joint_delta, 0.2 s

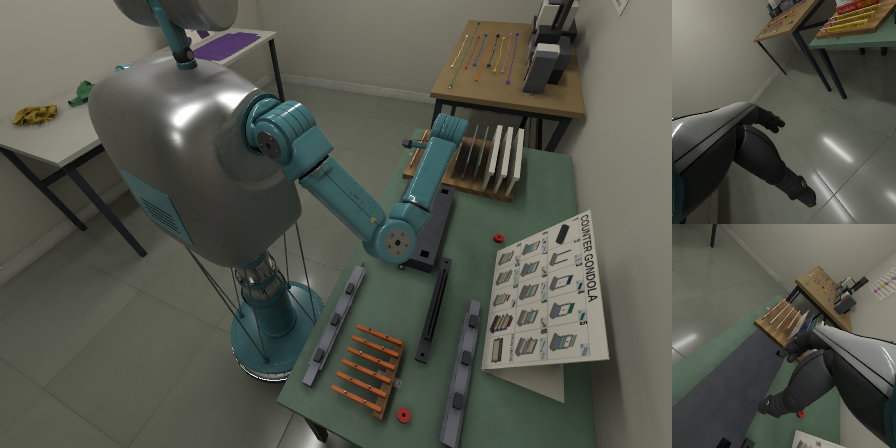R joints 3 45 24 115 58 -89 -5, 400 -432 1021, -6 4 -100, 98 19 -5, 71, tips 15 4 124, 24 88 126, 6 92 125. L joints -7 30 -5 142 16 -89 26, 350 259 960, 0 0 -100, -100 0 0, 96, tips 15 12 123, 23 -106 124, 6 -106 125. Torso joints 390. Base. Camera -326 -624 1600, 54 41 -74, 56 -83 -5

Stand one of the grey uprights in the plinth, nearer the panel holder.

R405480567521581486408494t500504500i500497500m500495500 L500500499500499499500500 B500500500
